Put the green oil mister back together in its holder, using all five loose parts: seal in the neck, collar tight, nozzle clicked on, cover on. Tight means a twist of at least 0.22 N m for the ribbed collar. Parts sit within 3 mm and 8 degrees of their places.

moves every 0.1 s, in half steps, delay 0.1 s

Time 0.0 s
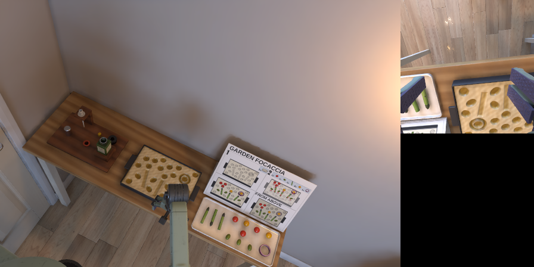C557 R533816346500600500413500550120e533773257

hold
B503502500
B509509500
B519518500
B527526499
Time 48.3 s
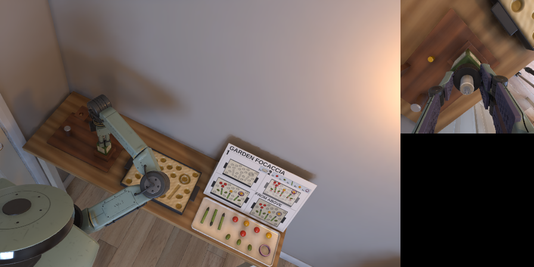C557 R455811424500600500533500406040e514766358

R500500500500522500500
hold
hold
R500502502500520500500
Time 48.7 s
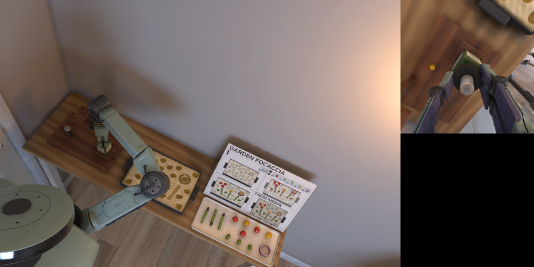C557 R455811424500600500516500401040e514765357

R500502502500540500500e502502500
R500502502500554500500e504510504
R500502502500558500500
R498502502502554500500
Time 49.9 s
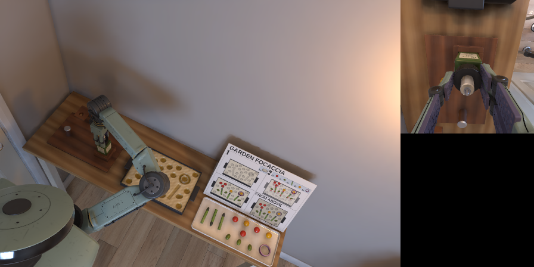C557 R455811424500600500465500406043e513763356

hold
R500500498500478500500
R500500500500438500500
R500500500500408500500
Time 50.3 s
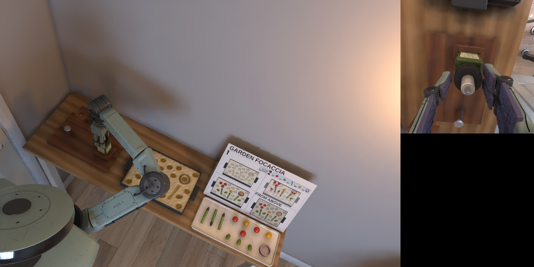C557 R455811424500600500476500403050e514764356

R500500500500398500500
R500500500500418498500e508538521
R500500500500460498500
R500502500500490500500
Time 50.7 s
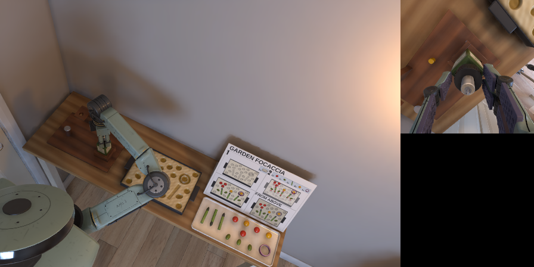C557 R455811424500600500537500407050e516772361

hold
R500500500500500500486
hold
hold
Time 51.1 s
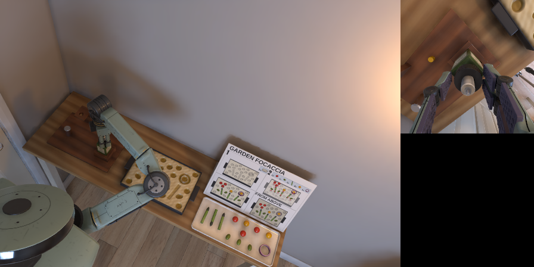C557 R455811424500600500538500408049e516773361

hold
hold
hold
R500500500500500500494
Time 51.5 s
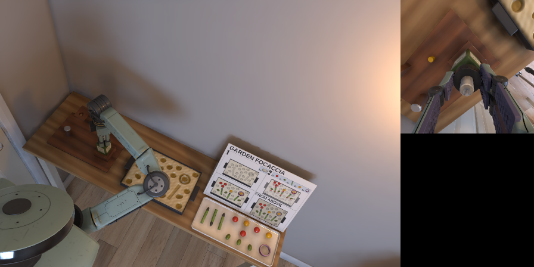C557 R455811424500600500538500408040e516773361

hold
R500500500500506500500
R500500500500518500500
R500500500500528500500
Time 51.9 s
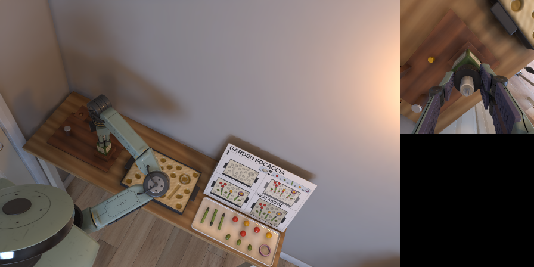C557 R455811424500600500536500407040e516773361

R498500500500532500500
R498500500500526500500
hold
hold
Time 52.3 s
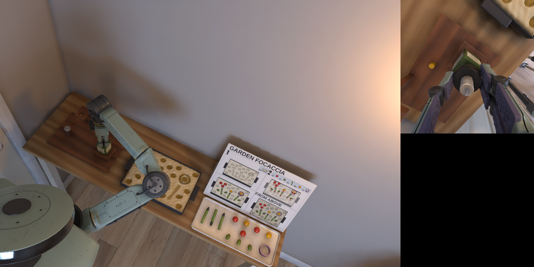C557 R455811424500600500520500402040e515770360

hold
R500500502500512500500
R500500502500524500500
R500500502500530500500
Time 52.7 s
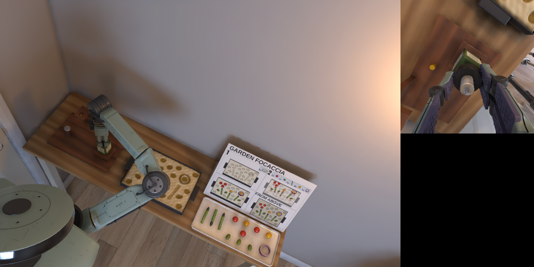C557 R455811424500600500514500401040e515770360

R500500500500530500500
R500500500500520500500
R500500500500510500500
hold
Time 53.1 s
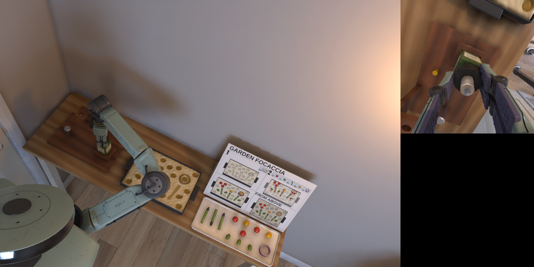C557 R455811424500600500499500400040e514767358

hold
R498500502500514500500
R498500502500526500500
R498500502502530500500e499492494
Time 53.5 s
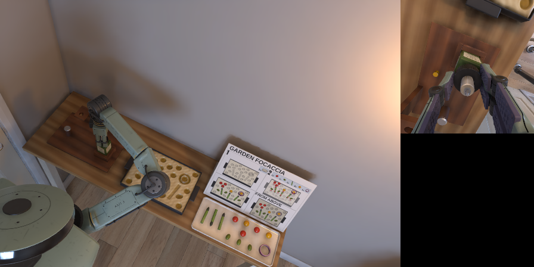C557 R455811424500600500493500400040e514767358

R498500502502530500500
R498500502500520502500
hold
hold
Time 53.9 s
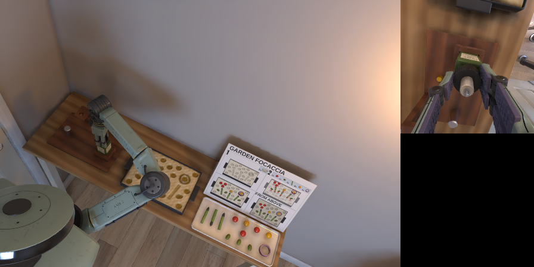C557 R456811424500600500478500403040e514765357

R498500502500504500513
hold
hold
hold
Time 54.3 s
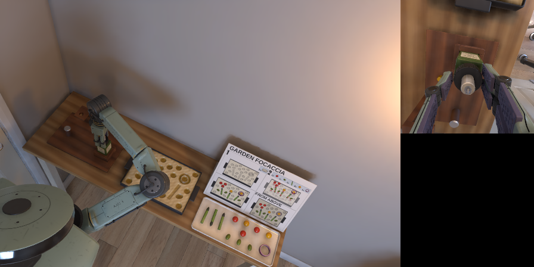C557 R455811424500600500476500403051e513765357

hold
hold
R500500500502472500500
R500500500502450500483
R500502500500460500500
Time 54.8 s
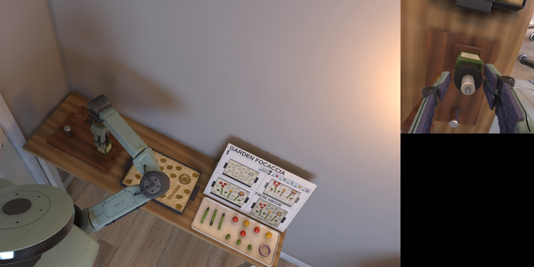C557 R455811424500600500483500402053e514765357

hold
R500500500
R500500500500500500500
R500500500500500500493
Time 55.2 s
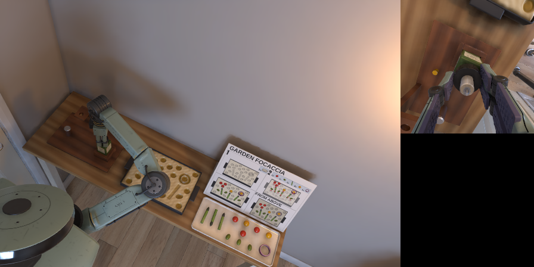C557 R455811424500600500500500400040e515768358

hold
hold
R500500500500502500500
R500500500500514500500
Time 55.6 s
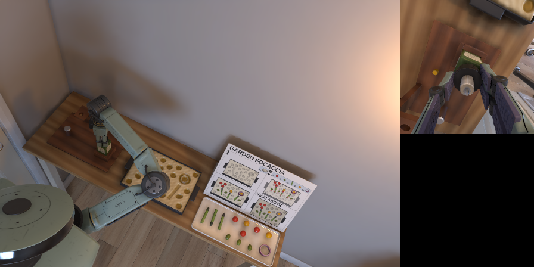C557 R455811424500600500500500400040e515768358

R500500500500530500500
R500500500500540500500
R498500500500538502500e496490496
R498500502500526502500
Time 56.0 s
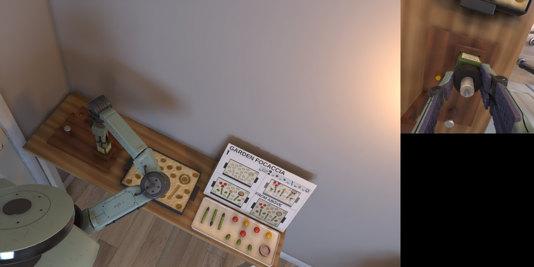C557 R456811424501600500481500402040e514765357

hold
hold
R498500502500512500490
R498500502500520500500
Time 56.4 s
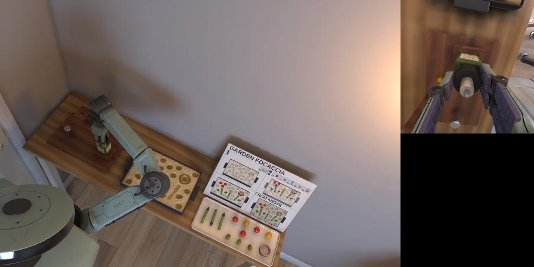C557 R456811424500600500474500403040e514765357

R498500502500524500500
R498500502502524500500
R498500504502518500500
hold
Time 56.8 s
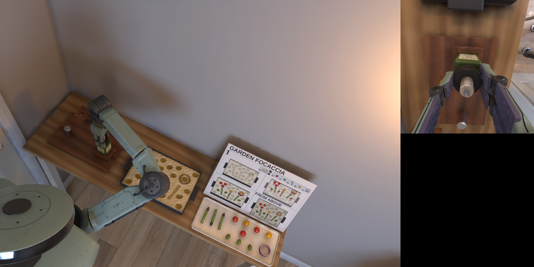C557 R455811424501600500464500407040e513763356

hold
R498498504500508502513
hold
hold
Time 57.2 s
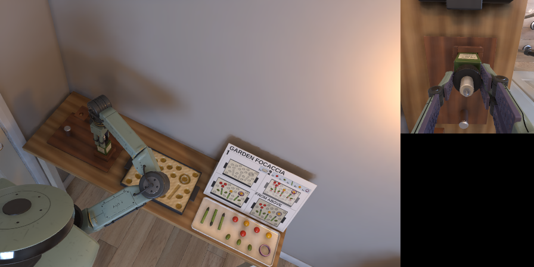C557 R455811424500600500462500408043e513763356

hold
hold
hold
R500476500500484500500
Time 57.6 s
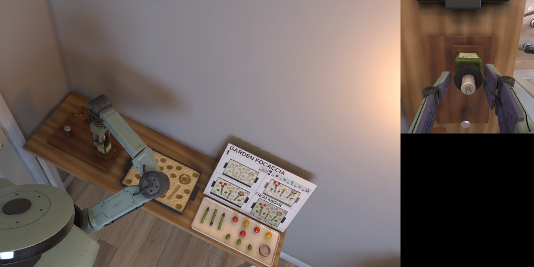C557 R455811424500600500460500408053e513763356

R500448502500468500500
R495422514500462500500
R487416529500462500500
R474442558500462500500e462494563
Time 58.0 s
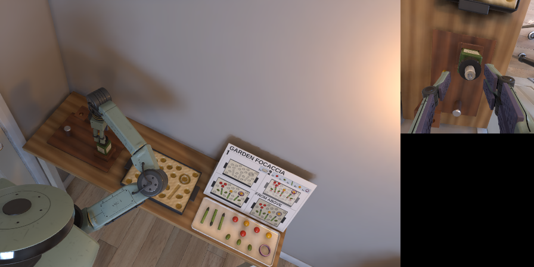C557 R455799426500600500480500402053e511761358

R466484579500460500488
R466532583500462498500
R471564574502462498476
R479586552502462500500
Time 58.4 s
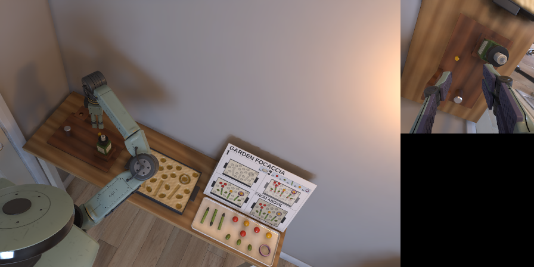C557 R448798441500600499508499400046e503762372

R487600535502464500500
R492608519502476500500
R497608508e519556510
R500594502e518550506
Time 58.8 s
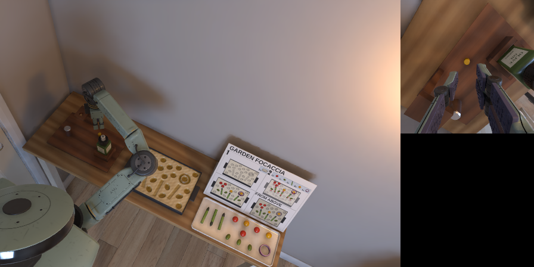C557 R445819448500600500528499404029e502772380

R500578500
R500546500
R500518500
hold
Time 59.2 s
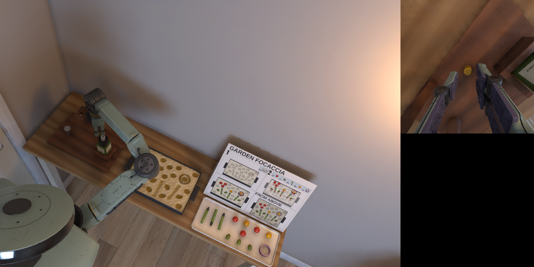C557 R445832448500600500528500404029e505780381

hold
R500518500
R500534500
R500538500
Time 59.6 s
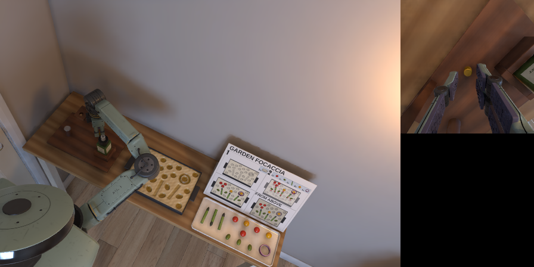C557 R445835448500600500528500404029e505781381

R500528500
R500516498
hold
hold
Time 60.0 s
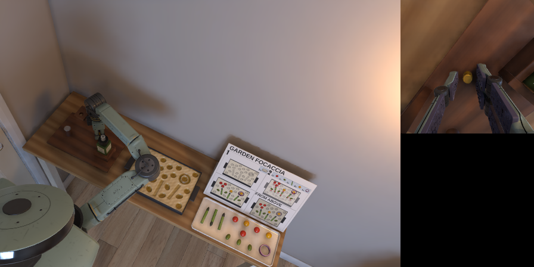C557 R445840448500600500528500404029e506784381

R500500500500500500471
hold
hold
hold
